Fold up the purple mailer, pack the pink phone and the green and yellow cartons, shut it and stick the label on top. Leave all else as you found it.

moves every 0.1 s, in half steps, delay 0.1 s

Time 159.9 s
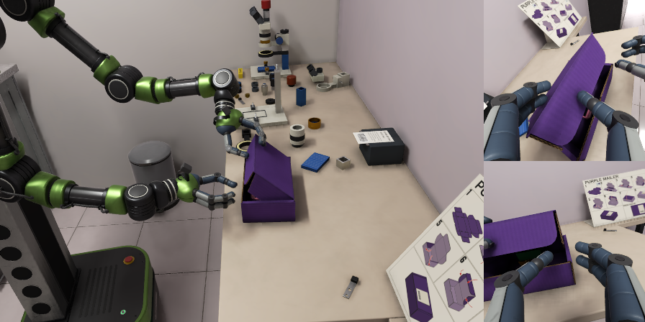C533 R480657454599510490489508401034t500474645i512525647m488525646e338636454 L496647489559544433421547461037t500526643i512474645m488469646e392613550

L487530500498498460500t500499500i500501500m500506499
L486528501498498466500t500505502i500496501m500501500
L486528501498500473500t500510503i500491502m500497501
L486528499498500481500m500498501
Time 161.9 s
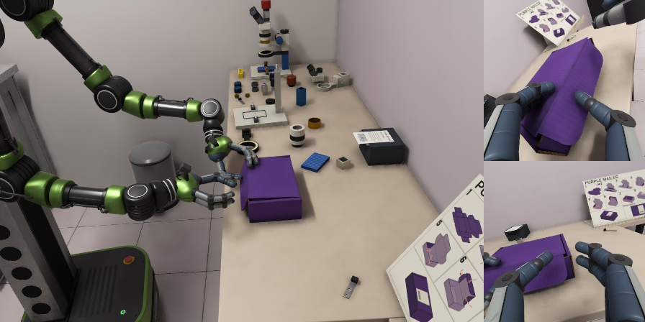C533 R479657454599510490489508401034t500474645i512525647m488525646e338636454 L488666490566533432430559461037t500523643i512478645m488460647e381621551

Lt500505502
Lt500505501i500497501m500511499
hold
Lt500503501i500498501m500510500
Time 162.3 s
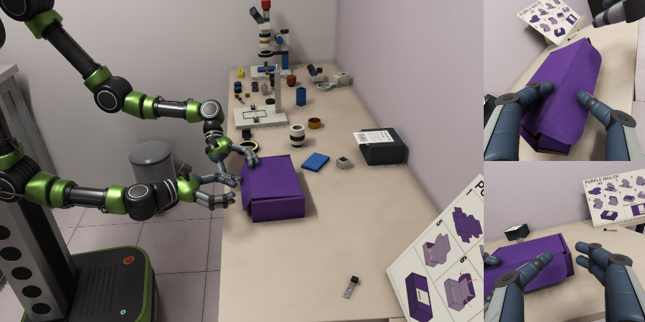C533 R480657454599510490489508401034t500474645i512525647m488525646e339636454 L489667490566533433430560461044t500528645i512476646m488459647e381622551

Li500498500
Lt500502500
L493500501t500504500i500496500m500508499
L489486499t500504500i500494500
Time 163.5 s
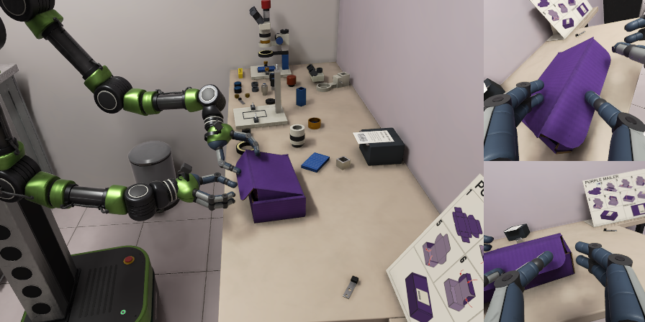C533 R480657454599510490489508401034t500474645i512525647m488525646e338636454 L491655489567546442426544450063t500541645i512461647m488461647e382620550

L520438502499500530500
L510466502
hold
hold
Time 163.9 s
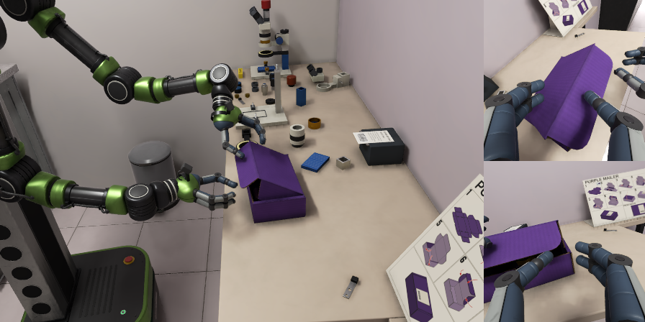C533 R480658454599510490489508401034t500474645i512525647m488525646e338636454 L495644490557557441419529450061t500540646i512462647m488462647e392613549

hold
hold
R501476494499496514500t500497500i500503500m500503500
R504452486497492528500
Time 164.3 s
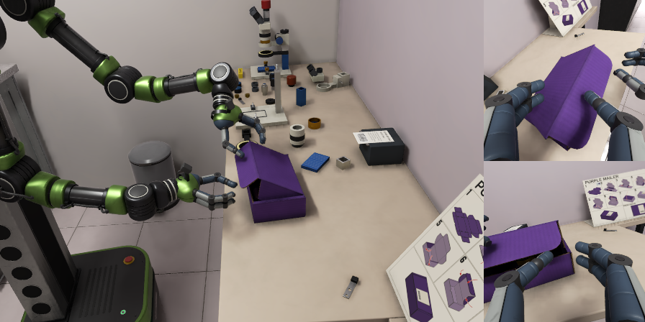C533 R480657454599510490489508401034t500474645i512525647m488525646e338636454 L495644490557557441419529449061t500540646i512462647m488462647e393612549

R513434479496492539500
R521436478494492544500t500496500i500504500m500504500
R537442482494494544500t500490500i500510500m500510500
R548450486496494545500
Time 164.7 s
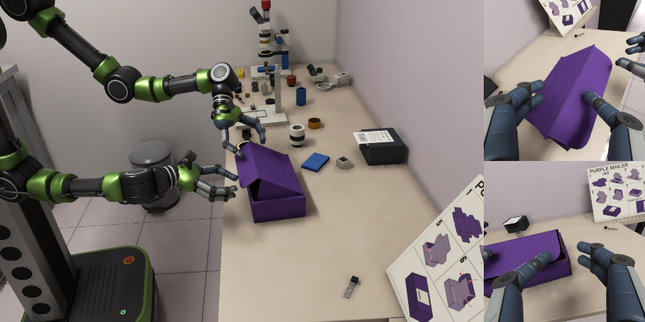C533 R482649452596528495493505400041t500471645i512528647m488528646e342637454 L495644490557557441419529450061t500540646i512462647m488462647e393612549

R563456492496494545500i500507500
R574462499496492545500
R582472505496492545500t500490500i500510500m500510500
R585484512496492545500t500482500i500518500m500518500
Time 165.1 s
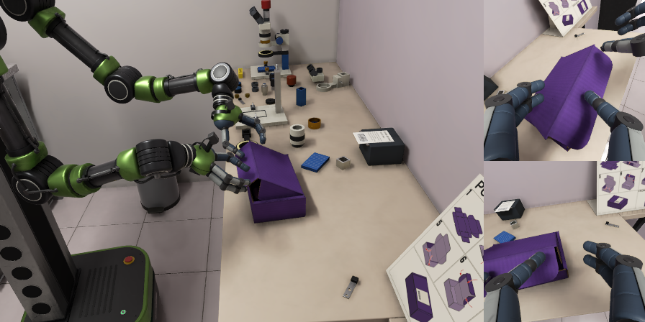C533 R491642450586551497497500400058t500462645i512537647m488537646e361636450 L495644490557557441419529449061t500540646i512462647m488462647e392612549

R591498519496492545500i500517500m500517500
R593510527494492544500t500490500
R596520532494492544500
R596528535494492544500
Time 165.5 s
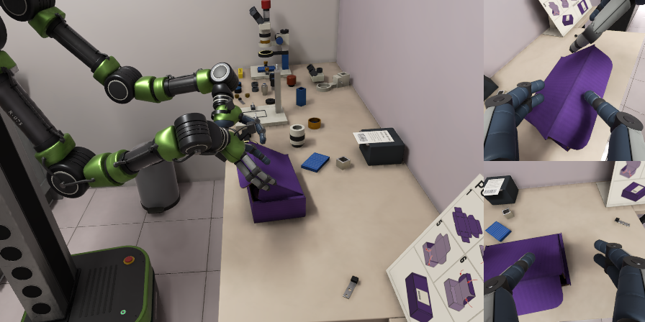C533 R507642452569572499502497400092t500445645i512554647m488554647e387629447 L495644490557557441419529449061t500540646i512462647m488462647e392612549

R596530535494492544500
R592528536495492541500
R564518525496494529500
R531508516
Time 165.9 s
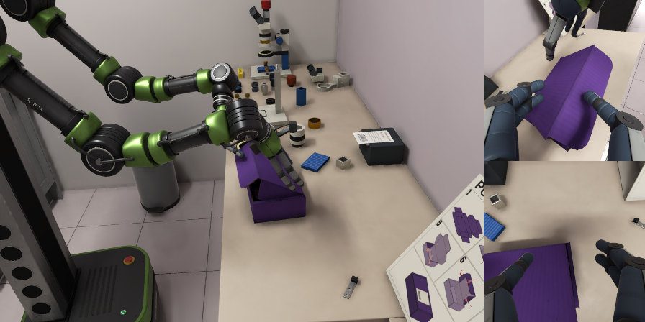C533 R523648458549587499507495400095t500444645i512555647m488555646e412613447 L495644490557557441419529449061t500540646i512462647m488462647e392613549

hold
hold
R496498501
hold
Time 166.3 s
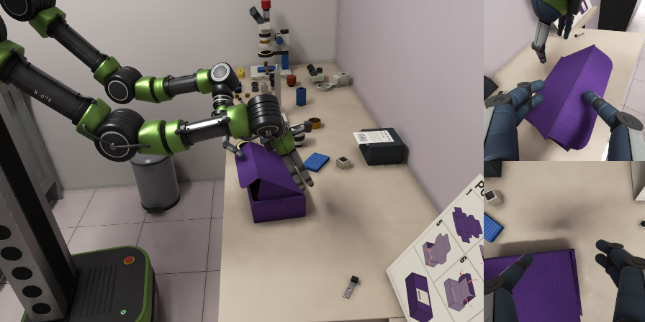C533 R527649460543590499509495401095t500444645i512555647m488555646e418607448 L495644490557557441419529450061t500540646i512462647m488462647e392613549

hold
R497498505 L497498505 B501500499
R494498508 L492498506 B502499498
R490498513500498500500 L489498512 B504499497
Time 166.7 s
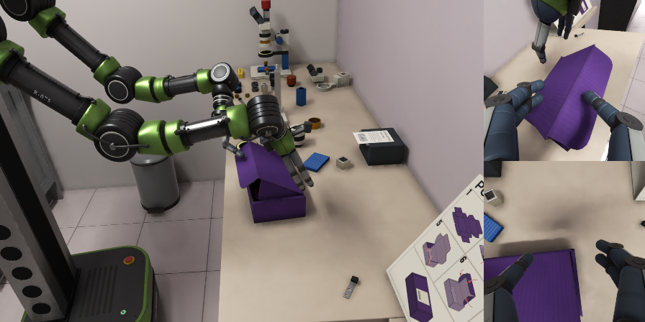C533 R527649460543590499509495401095t500444645i512555647m488555646e418607448 L495644490557557441419529450061t500540646i512462647m488462647e392613549

R489498515 L487498513500498500500 B505499496
R487498519 L486498517 B506499495
R484498524500498500500 L481498521500496500500 B507498494
R482498528500496500500 L478498523 B509497493
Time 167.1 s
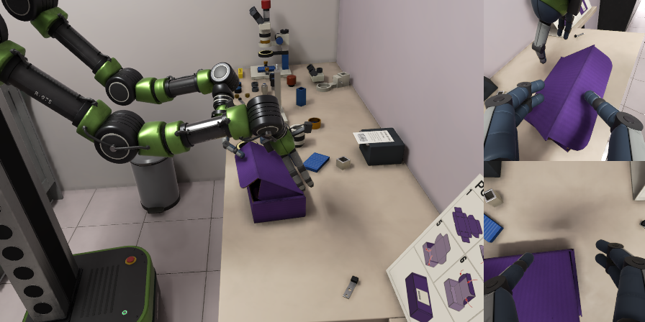C533 R527649459543590499509495401095t500444645i512555647m488555646e419608448 L495644489557557441419529450061t500540646i512462647m488462647e393614549

R479496531 L475498526500496500500 B510497492
R478498533500496500500 L475498529499496498500 B511497491
R477498538500496500500 L471500531500496500500 B511497490
R473498540500494500500 L468498534500494500500 B513496490
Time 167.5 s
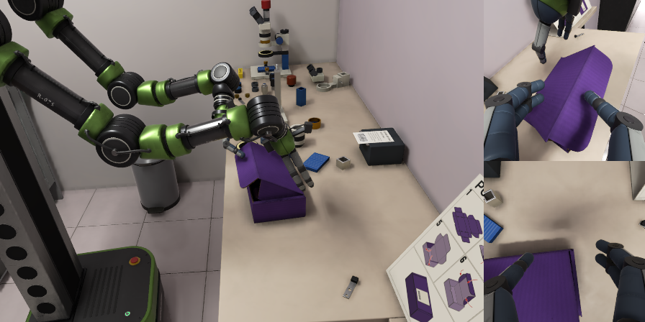C533 R527649459543590499508495400095t500444645i512555647m488555646e419610447 L495644489557557441419529450061t500540646i512462647m488462647e394618549

R470498543500494500500 L465498536500494500500 B513496489
R472498544500494500500 L464498538500494500500 B514496488
R471498547500494500500 L463500541500494500500 B515496487
R468498550500494500500 L462498542500494500500 B516496487
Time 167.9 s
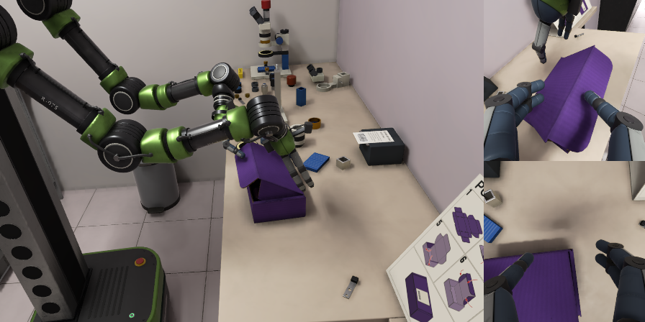C533 R527649459543590499508495400095t500444645i512555647m488555646e419614446 L495644489557557441419529450061t500540646i512462647m488462647e394623548

R467498551500494500500 L460500543498494501500 B516496487
R465500552500492500500 L459498544499494498500 B516496487
R464498553502492499500 L457498546499494498500 B517495486
R464498553502492499500 L457498546500494500500 B517495486
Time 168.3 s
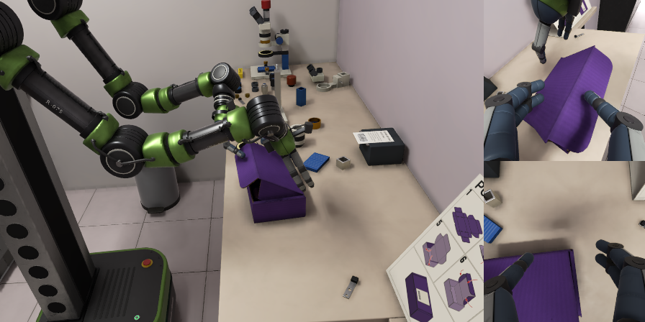C533 R527649459543590499508495400095t500444645i512555647m488555646e420617445 L495644489557557441418529450061t500540646i512462647m488462647e395627549

R465498555500494500500 L459500544500494500500 B517495485
R466498554500494500500 L457500546500492500500 B517495486
R465498555500492500500 L457500546500492500500 B517495486
R464498553501492502500 L457498546500492500500 B517495486
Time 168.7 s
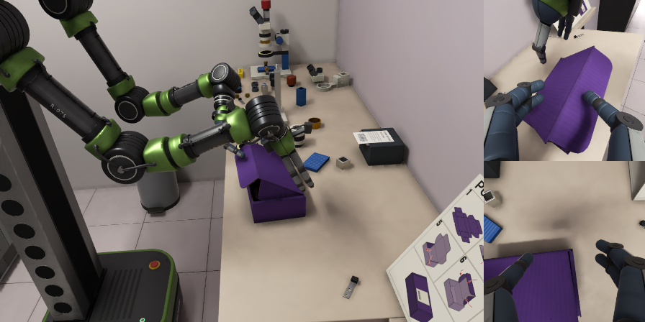C533 R527649459543590499508495400095t500444645i512555647m488555646e421620444 L495644489557557441418529450061t500540646i512462647m488462647e396631548

R464498553500492500500 L459498544500494500500 B517496486
R467498551500494500500 L459498544500494500500 B517496486
R468500550500494500500 L460498543500494500500 B516496487
R470498548500494500500 L462498542500494500500 B515495487
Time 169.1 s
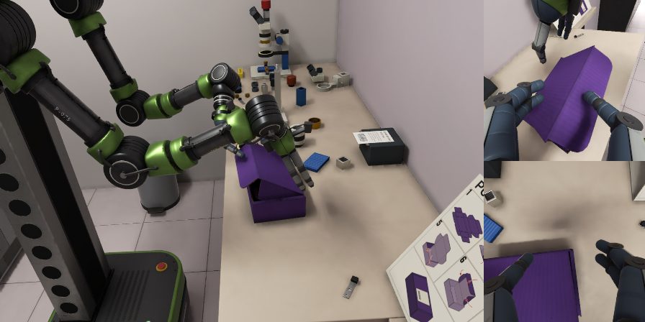C533 R527649459543590499509495401095t500444645i512555647m488555646e422623442 L495644489557557441418529450061t500540646i512462647m488462647e397634548

R469498547500494500500 L462498539500494500500 B514495488
R469498544500494500500 L464500538500494500500 B514496488
R472498541500494500500 L467500535500494500500 B513497489
R475500539500494500500 L468500534 B513497490
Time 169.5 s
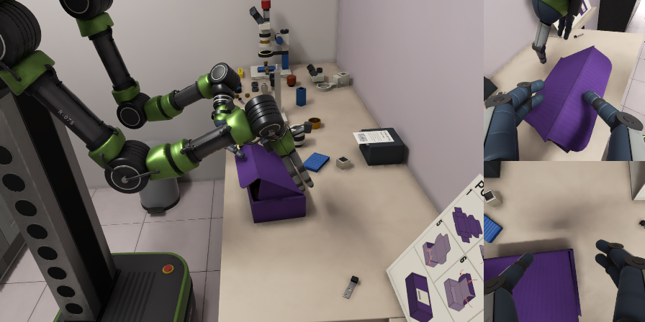C533 R527649459543590499509495400095t500444645i512555647m488555646e422625440 L495644489557557441419529450061t500540646i512462647m488462647e397636547

R477500538 L471500531500496500500 B512497491
R478498533500496500500 L473498527500496500500 B511497491
R480498529500496500500 L476498525500496500500 B509497492
R480498527 L478498523500496500500 B508497493
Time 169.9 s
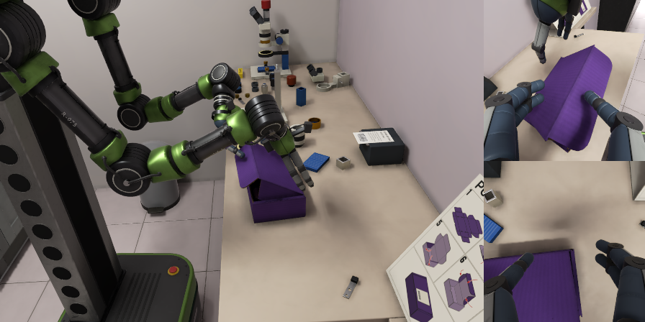C533 R527649459543590499509495401095t500444645i512555647m488555646e423626439 L495644489557557441418529450061t500540646i512462647m488462647e398637546

R482498522500496500500 L480498519 B506498494
R487498519 L484498516500498500500 B505499495
R490498516 L487500513500498500500 B504499496
R492498512 L490500510 B504499498
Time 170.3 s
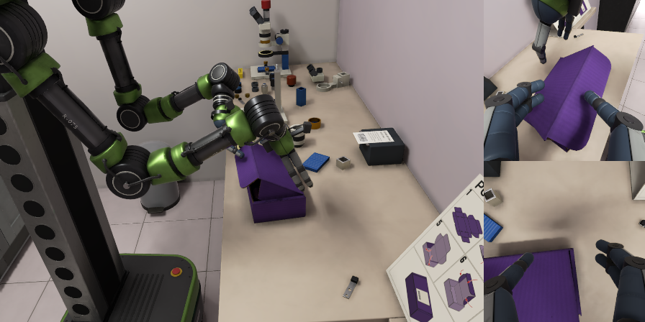C533 R527649459543590499509495401095t500444645i512555647m488555646e423627438 L495644489557557441418529450061t500540646i512462647m488462647e397637545

R494498508 L492500506
hold
L496498501
hold
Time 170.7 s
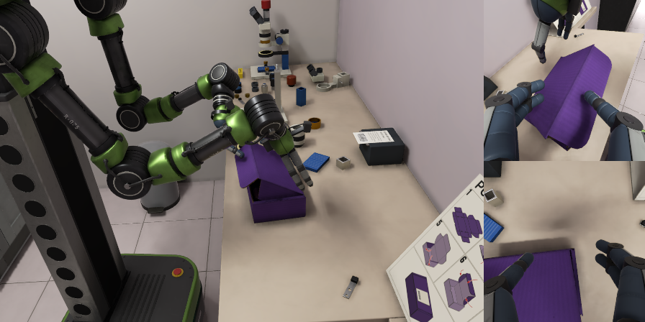C533 R527649460543590499509495401095t500444645i512555647m488555646e423628438 L495644490557557441419529450061t500540646i512462647m488462647e397637545

hold
hold
R500500500
hold
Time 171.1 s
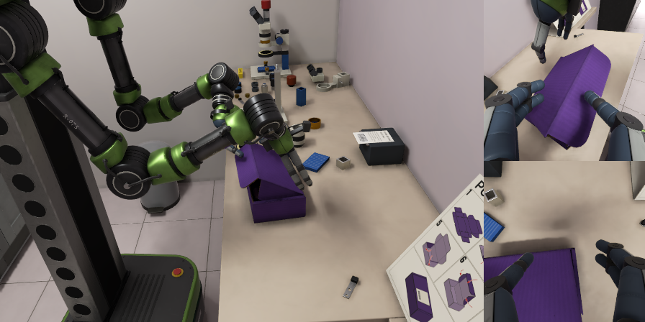C533 R527649460543590499509495401095t500444645i512555647m488555646e423628438 L494644490557557441419529450061t500540646i512462647m488462647e397637545

hold
hold
R511508522500494513500
R525518546499490524500
R538526565500486534500
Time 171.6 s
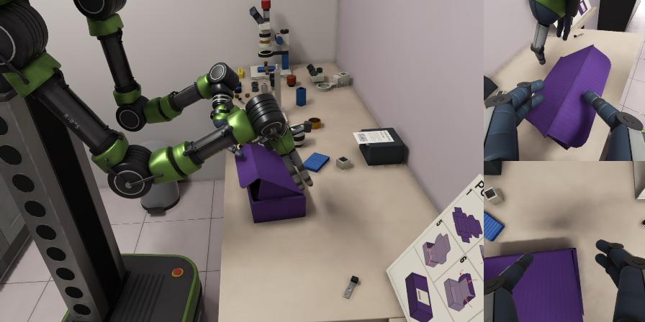C533 R527650462540592500510495401095t500444645i512555647m488555646e424627438 L494644490557557441419529450061t500540646i512462647m488462647e397637545

R538530568499486537500
R530532561498486535500
R519538552498490533500 L497500500
R505556537499492530500 L490506498501498494500
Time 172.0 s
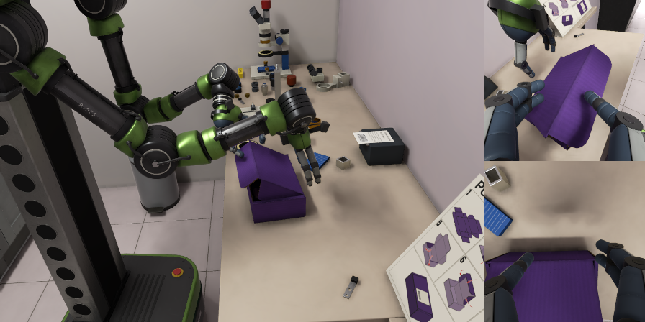C533 R533656473520598501519497402095t500444645i512555647m488555646e439617443 L494644490557557441419529450061t500540646i512462647m488462647e397637545

R493570526499496527500 L485514494501496489500
R484564516498498520500 L479520494501494486500
R481544508499500511500 L481522492502494483500t500499499i500501500
R484520500 L489522496502496475500m500501500
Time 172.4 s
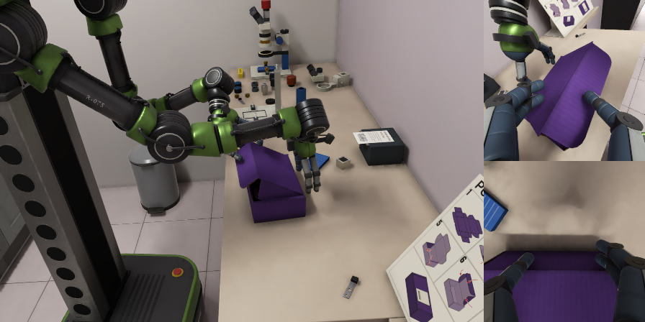C533 R533667477505600500522499402095t500444645i512555647m488555646e448609446 L493647489561554442422534448061t500539646i512462647m488462647e392637546

R490508498 L499522498503498466500
L508520501504500461500t500495500i500504500m500504500
L513520500505500459500t500490499i500508499m500508499
L513518500505500462500t500482497i500514498m500514498
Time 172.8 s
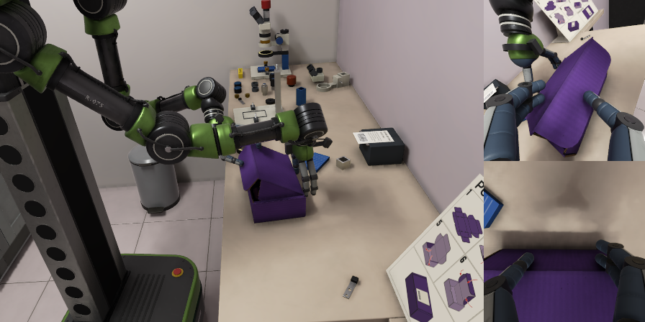C533 R531668477504600500522499402095t500444645i512555647m488555646e447610446 L493650489571543444430549448056t500537645i512464647m488464647e384637547

L513516500505498462500t500480495i500515497m500515497
L513514500504498468500t500504501i500497501m500498501
L513512500503500472500t500511503m500494502
Rt500499500 L510508500502500483500t500514503m500492502
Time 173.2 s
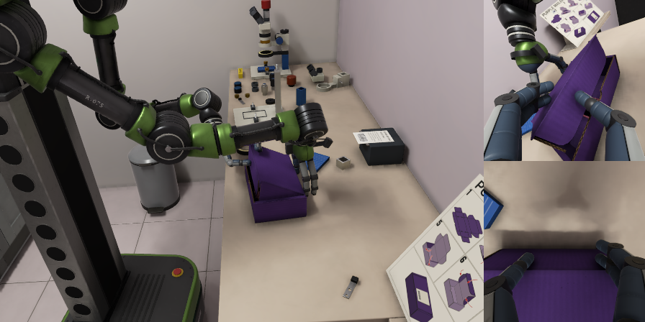C533 R531668477504600500521499402095t500444645i512555647m488555646e447610446 L495653489579528445442564449038t500527644i512473646m488471646e379636549

Lt500509501m500497500
Lt500505501
hold
Lt500501501
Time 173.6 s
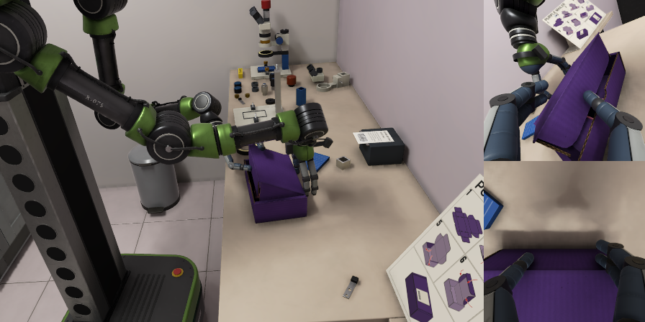C533 R531668477504600500522499402095t500444645i512555647m488555646e447610446 L496653489580524445445567450054t500538646i512468647m488467646e378636549

Lt500499500
L497502497500500497500t500497499i500503499m500502500
L495512497501498492500t500494498i500505499m500504499
L493518495501498494500t500494499m500505500
L492520496499498508500t500494500i500504500m500504500
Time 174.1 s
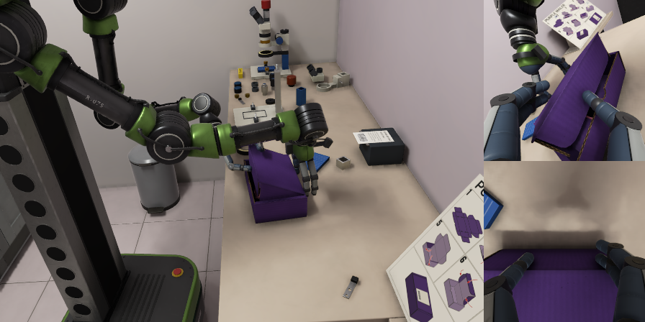C533 R531668477504600500522499402095t500444645i512555647m488555646e447610446 L496654489581523446447568450049t500535645i512471646m488469646e377636550

Rt500499500 L492516499496500524500t500497500i500501500m500502500
L490510500495500535500t500502500i500496500m500496500
L488504502496500539500t500506500i500490500m500492500
L487500503496500542500t500506500i500489500m500492500
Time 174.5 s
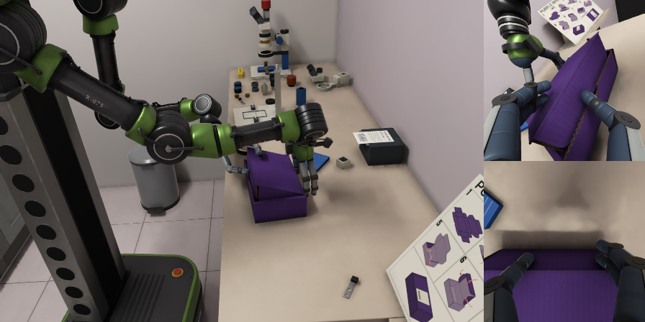C533 R531668477504600500522499402095t500443646i512555647m488555646e447610446 L494657489577532445439560448048t500534645i512470646m488468646e378636549

L485508504t500506500m500493500
L484524503499500508500m500495500
L486538501501500489500t500501500
R497498500500500500500 L489544499502500480500i500500501
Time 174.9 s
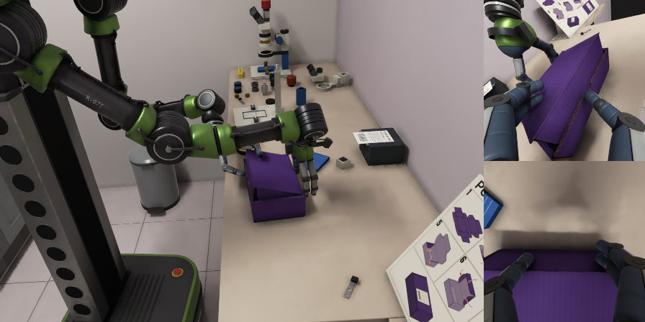C533 R531669477504600500522499402096t500443645i512555647m488555646e447610446 L492660489572541445431550448063t500540645i512461646m488460646e381636548

L492542499502500480500
L494540499501500486500m500501501
Rt500501500 L494530499501500489500
L497518500m500502501
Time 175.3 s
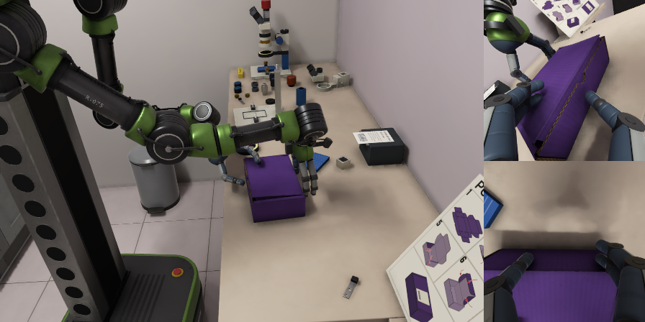C533 R531669477504600500522499402096t500443645i512555647m488555646e447610446 L491667489576534445437558448063t500540645i512461647m488459647e376636550

L497508500m500502500
hold
Lm500503500
hold
R500494500t500505500i500497500m500495500 L496494501m500504500
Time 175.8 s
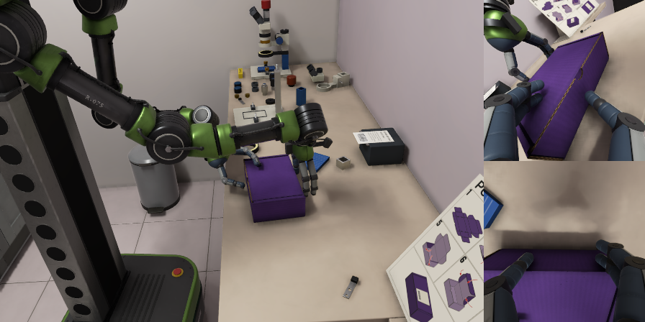C533 R531669477504600500522499402095t500443645i512555647m488555646e447610446 L491668489577532445438560449063t500540645i512461647m488459647e375635550

R500476500i500496500 L481472505
R503456500t500505500i500496500m500494500 L468450511
R502446499t500505500i500496500m500495500 L466442518
R500448497t500508500i500492500m500493500 L474450522502498499500t500496501i500504500m500504500
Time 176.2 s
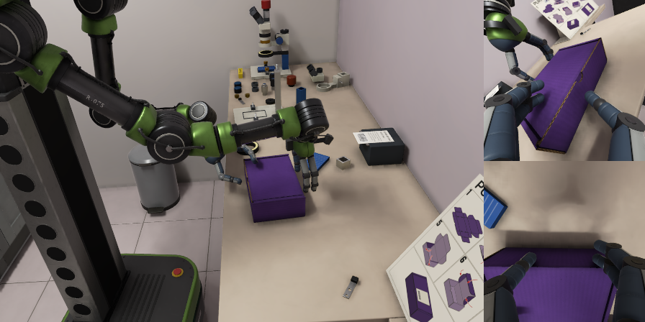C533 R532664477504600500522499402086t500448645i512552647m488550646e447609446 L488663490577533445438559449061t500540645i512461647m488462647e373635551

R498456491499502498500t500512500i500489500m500487500 L499460527506498498500t500488501i500512500m500512500
R495462488499502496500t500512500i500488500m500488500 L524466532511498494500t500488500i500512499m500512499
R490468482499502496500t500512500i500488500m500488500 L559466540518498490500t500488500i500512500m500511500
R485470476499504493500t500512500i500488500m500488500 L584468548523498487500t500494498i500505499m500505499
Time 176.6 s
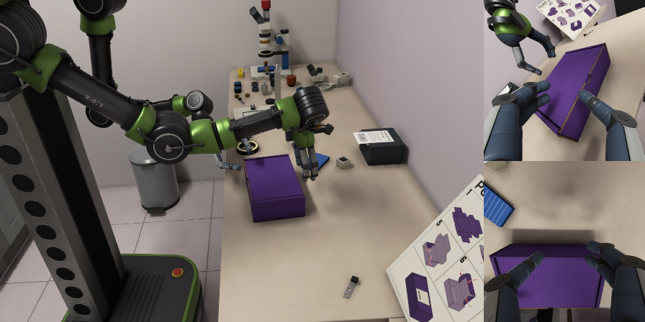C533 R531657476505600500521499402061t500461645i512540647m488538646e447610446 L488657495578533447440562450040t500529646i512472647m488473647e370634550

R479470468498506491500t500512500i500488500m500488500 L603468552527498483500t500497500i500502500m500503500
R473472460498508488500t500511500i500488500m500489500 L613470555530496483500t500495499i500504499m500504499
R467470454497508487500t500505500i500494500m500495500 L614470554530496483500t500487497i500510498m500510498
R465472451496508485500t500504500i500494500m500496500 L616470555530496483500t500498500i500502500m500502500
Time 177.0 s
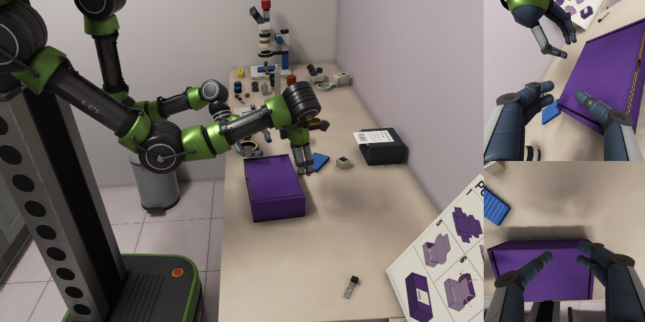C533 R528652470511599499517497402034t500475646i512526647m488525646e443614444 L506652504582534453447575460028t500523645i512477646m488478646e383637547

R464472450496508485500t500503499i500497499 L616474555530496483500t500503501m500498501
R464472450496508485500t500509497i500493498m500493498 L616478555530496483500
R464472447496508485500t500501500i500499500m500499500 L616484555530496483500i500498501
R465472451496508485500t500498501 L616492555530496483500
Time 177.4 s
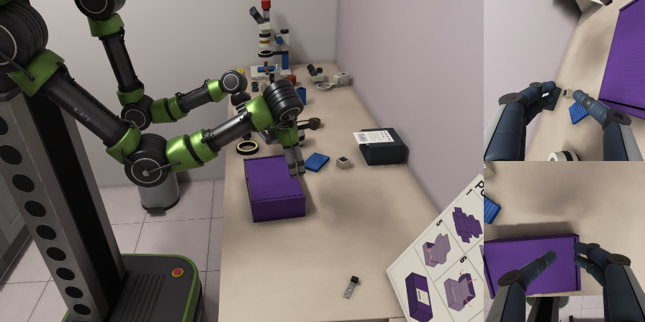C533 R523648462519598496512493401023t500481644i512521646m488520646e434621440 L526648514586533460455585473027t500522645i512479646m488478647e400637545

R474480465 L616500555530496483500
L616506555530496483500
R495496494499502498500 L616510555530496483500
L616512555530496483500
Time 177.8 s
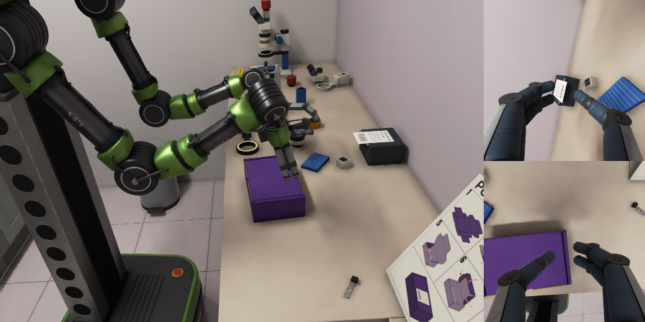C533 R519645456525597494509491401027t500477645i512522647m488521646e428625438 L546648523589530467464593488028t500523645i512478647m488478647e416634545

L617512557530496483500
L609512553528496484500
L576508536521496488500
L538504518
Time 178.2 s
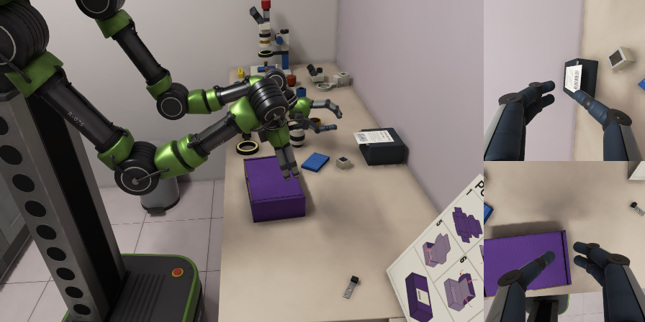C533 R519645456525597493508491401027t500477645i512522647m488521646e428625438 L566650533593527474473596504028t500523645i512478647m488478647e431629546

hold
hold
L497496500500500500500
hold
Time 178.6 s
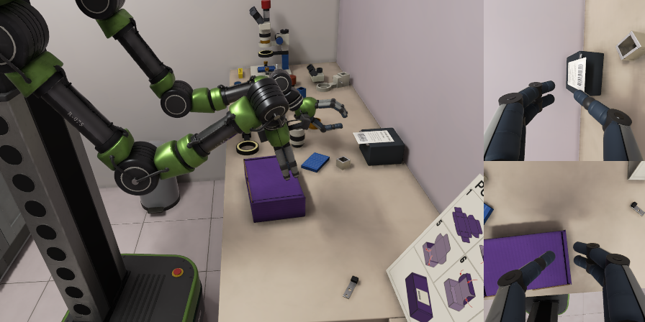C533 R519645456525597493508491401027t500477645i512522647m488521646e428625438 L569651534594526476475597507028t500523645i512478647m488478647e435627546

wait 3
L497498497
R499498498
hold
hold
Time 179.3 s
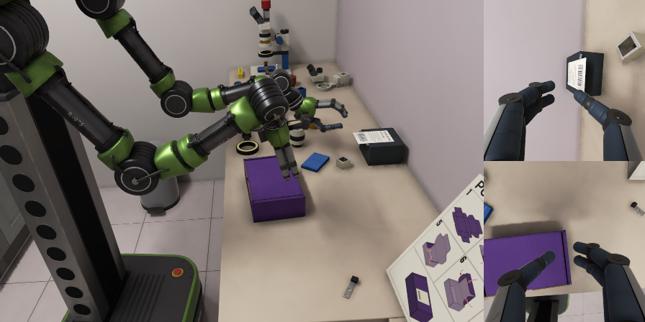C533 R519645456525597493508491401027t500477645i512522647m488521646e428625438 L569651534593526475475597507028t500523645i512478647m488478647e435627546

hold
L509520495
L518544490i500501500m500501500
L527558488t500497499i500503499m500503499
L529556489t500501500i500501500m500501500
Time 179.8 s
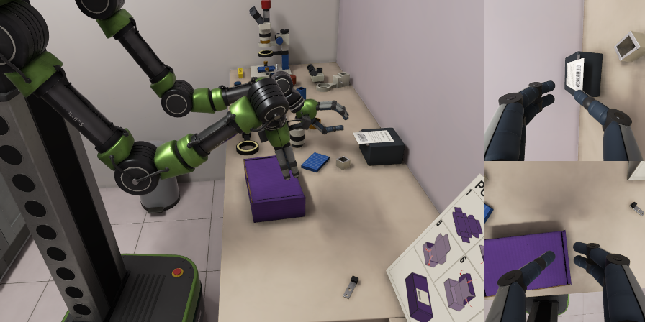C533 R519644456525597493508491401027t500477645i512522647m488521646e428625438 L570653533593526475475597507028t500523645i512478647m488478647e436627546

L535544486t500500501
L541532487t500497500i500503500m500503500
L545524486t500496500i500505500m500505500
L544516487t500495500
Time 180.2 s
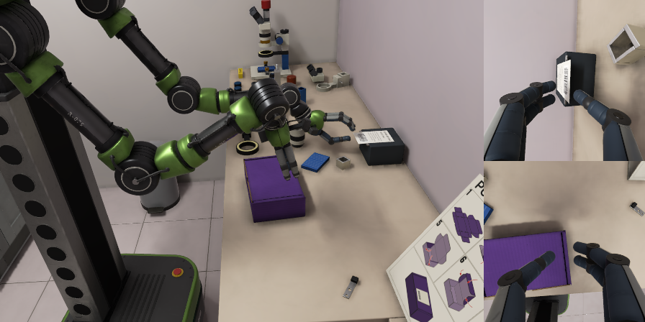C533 R520645456525597493508491401027t500477645i512522647m488521646e428625438 L576662531593526475475597507026t500522645i512479647m488480647e442623545

L531508490t500497499i500502499m500502499
Lt500498500i500501500m500501500
Lt500498500i500502500m500502500
hold
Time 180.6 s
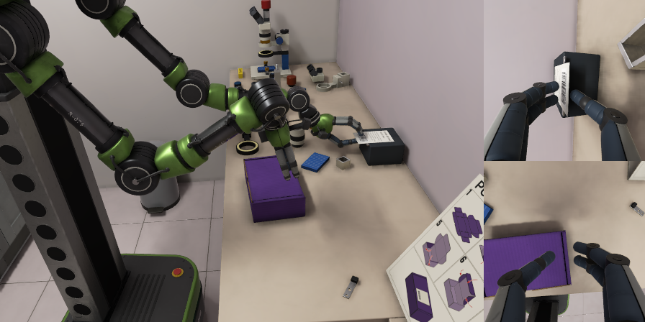C533 R520645456525597493508491401027t500477645i512522647m488521646e428625438 L583665530593526475475597507017t500517645i512484646m488484646e449618544

Lt500496500i500504500m500504500
Lt500496500i500504500m500504500
Lt500496500i500504500m500504500
Lt500496500i500504500m500504500
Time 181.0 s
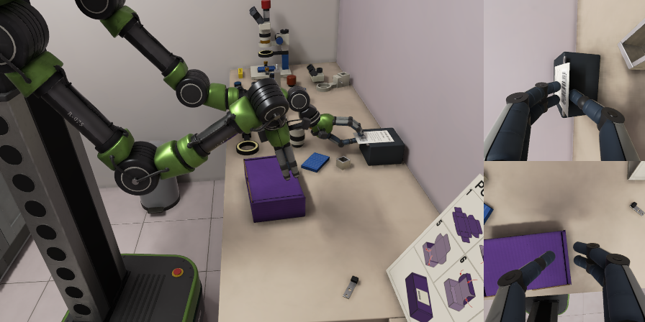C533 R519645456525597493508491401027t500477645i512522647m488521646e428625438 L583664530593526475475597507010t500514645i512487646m488487646e449618544

Lt500496500i500504500m500504500
Lt500496500i500505500m500504500
Lt500496500i500505500m500505500
Lt500496500i500505500
